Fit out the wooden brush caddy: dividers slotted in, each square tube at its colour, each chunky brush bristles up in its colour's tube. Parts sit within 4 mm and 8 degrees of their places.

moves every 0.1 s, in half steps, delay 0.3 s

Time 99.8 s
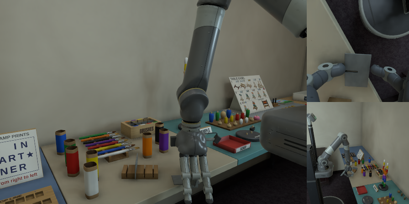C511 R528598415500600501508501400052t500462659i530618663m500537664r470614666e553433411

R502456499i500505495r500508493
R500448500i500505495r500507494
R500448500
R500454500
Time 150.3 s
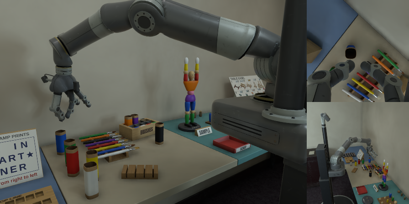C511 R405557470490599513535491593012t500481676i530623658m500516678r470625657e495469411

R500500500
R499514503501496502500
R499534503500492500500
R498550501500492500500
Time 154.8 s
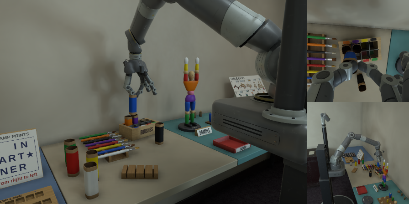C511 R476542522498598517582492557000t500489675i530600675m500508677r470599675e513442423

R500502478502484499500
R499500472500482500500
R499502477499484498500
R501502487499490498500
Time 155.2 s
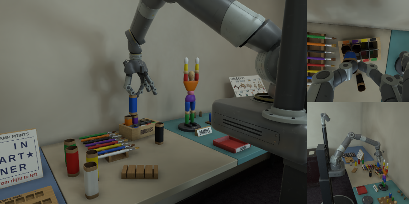C511 R476542521498598518581491558000t500489675i530600675m500508677r470599675e513441422

R500504496
R500518500
R500534500500500500500
R500542500
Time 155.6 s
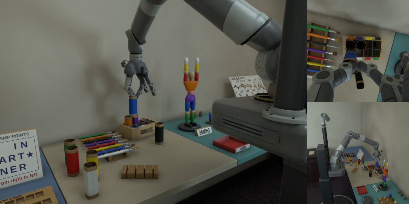C511 R476543516497598517573491568000t500489675i530600675m500508677r470599675e515438420

R501542502
R503540501
R500536500
R500528500
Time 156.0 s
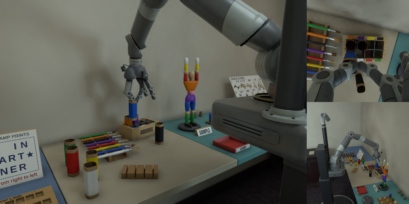C511 R476548516497598517572491568000t500489675i530600675m500508677r470599675e513441421

R500522500
R500512500
hold
hold
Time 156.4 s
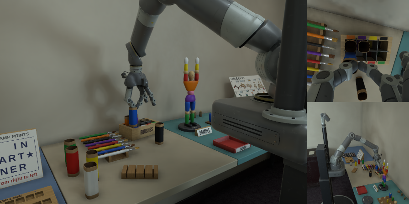C511 R476557516497598517573491568000t500489675i530600675m500508677r470599675e511444423

hold
R500500500
R500512500
R500534500
R500550500
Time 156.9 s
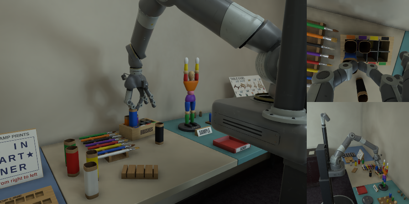C511 R476559516496598517573491568000t500489675i530600675m500508677r470599675e511445423

R500554500
R502540499
R502518499
hold
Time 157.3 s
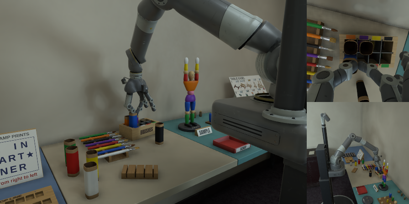C511 R476566516497598517573491568000t500489675i530600675m500508677r470599675e509448425

R500502500
hold
Rt500506498m500491496
Rt500499500m500499500
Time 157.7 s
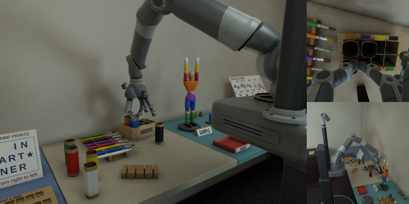C511 R476571516497598517573491568000t500489675i530600675m500508677r470599675e508450426

Rt500498500m500501500
Rt500497500m500502500
Rt500496500m500503500
Rm500503500
Rt500497500m500503500
Rt500497500
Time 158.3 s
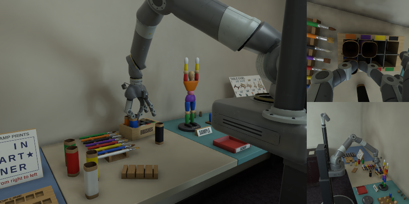C511 R476571516497598517573491568000t500487675i530600675m500510677r470599675e508450426

hold
hold
R500488500
R500470500
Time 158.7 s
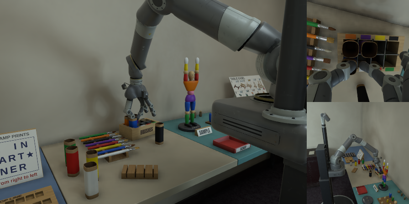C511 R476571516496598517573491568007t500483675i530600675m500513677r470599675e508450426

R496462483i500509494m500501500r500509494
R491468456499504498500i500514491m500502500r500514491
R479476423495508496500t500500501i500519487r500516490e492486436
R471482395493510493500i500515489m500502501r500515489
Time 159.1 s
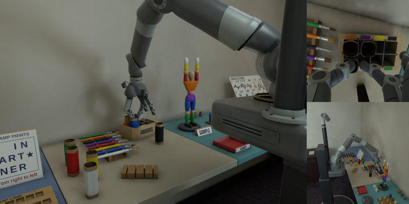C511 R476569516496598517573491568008t500482675i530600675m500514677r470599675e509448425

R467488378492514491500t500499501i500511492r500511491
R467490371490516492500i500506495r500505496
R466492372488516493500r500508493
R466494372487518491500i500502498r500505496
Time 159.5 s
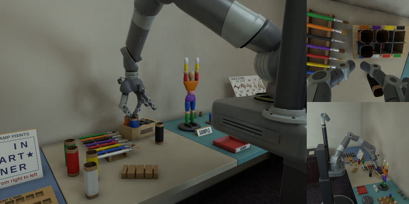C511 R473563503499599515575491565010t500482675i530616664m500515677r470615665e508444412

R467496371487518491500r500503497
R467498371487518491500
R467498371486516493500
R466500372487516494500
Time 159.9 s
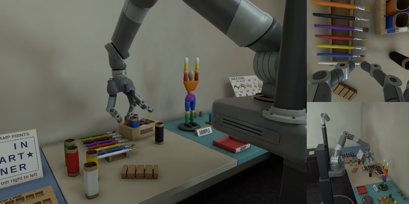C511 R465560472506600507583491555012t500481676i530624658m500517678r470624658e509443395

R467502374488516496500e504510447
R469504377490514495500
R473506394491510496500
R479508423493506497500
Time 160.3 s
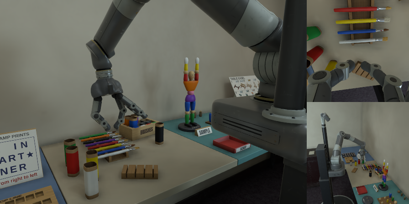C511 R458560443512599497589491544012t500481676i530625657m500517678r470625657e510444382

R489508457494504499500
R496504483
hold
hold
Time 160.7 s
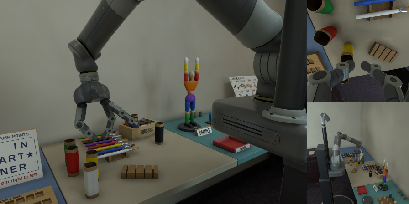C511 R452561419514599490592491537012t500481676i530625657m500517678r470625657e511446373

R500500500
R501512502
R502534503500498500500
R505550504
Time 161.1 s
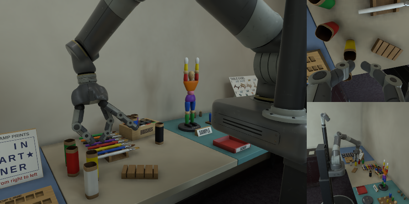C511 R452561417514598489593491536012t500481676i530625657m500517678r470625657e511446372

R504552502501498502500
R501538502
hold
R500502500
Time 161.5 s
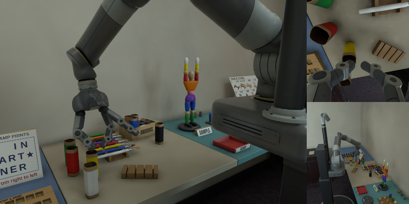C511 R452567418514598488592491537012t500481676i530625657m500517678r470625657e509449373

hold
hold
Rt500505500m500494500
hold
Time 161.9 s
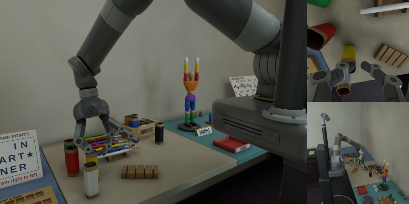C511 R452573418513598489592492538012t500481676i530625657m500517678r470625657e507452372

Rt500505500m500494500
Rt500505500m500494500
Rt500505500
Rt500502499m500496498
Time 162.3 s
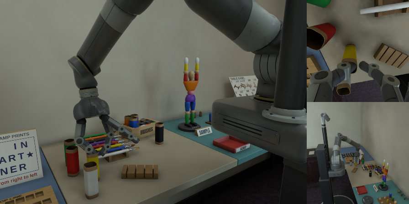C511 R452573418513598489592492538004t500485676i530625657m500512679r470625657e507452372

R503492505t500507497i500495504m500488494r500495504
R504478514500502500500t500511494i500493506m500481490r500493506
R510464538500510500500t500513494i500492506m500480490r500493506
R522458571499518498500t500513494i500492506m500480490r500492506
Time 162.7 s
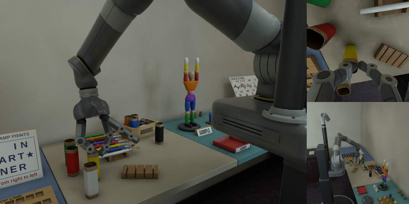C511 R452573418513598489592492538000t500487676i530624657m500509679r470625657e507452372

R529456600499524498500i500492506r500492506
R531456615500530500500i500492505r500492506e495488555
R534456620500536500500i500492505r500492505e493494559
R534456620500540500500i500492505r500492505
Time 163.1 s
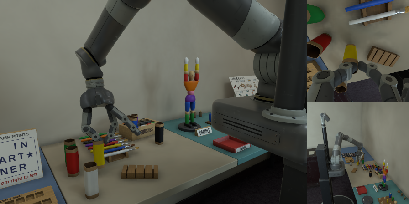C511 R455566426513598488595491531000t500489675i530616664m500508678r470617663e508448377

R535460622500540500500i500492505r500492505
R537462624500542500500i500492505r500492505
R537462624500542500500i500491504
R535464625500542500500
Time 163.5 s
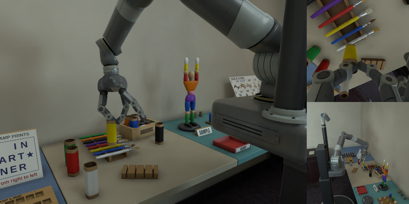C511 R463555456508598485600492500000t500489675i530605671m500508678r470606671e507446390

R535466625500542500500
R537470624500542500500
R537472624501540502500
R537474624503538501500
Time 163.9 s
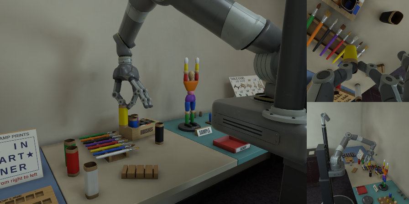C511 R471547484503598482594491468000t500489675i530595676m500508678r470599675e506447408

R535478622502536499500
R533486619500532500500
R529500600501524502500
R520516568501516502500
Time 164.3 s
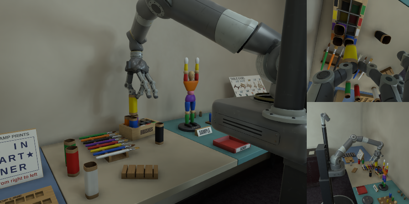C511 R478541512498598482580491441000t500489675i530595676m500508678r470599675e507452429

R510518534501508502500
R502510511
hold
R499498498503500501500
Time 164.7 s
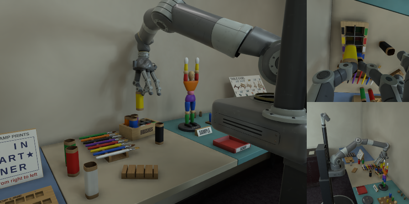C511 R484542531495598482569490428000t500489675i530595676m500508678r470599675e512461448

R500500500
hold
R500510500
R500526500501498502500
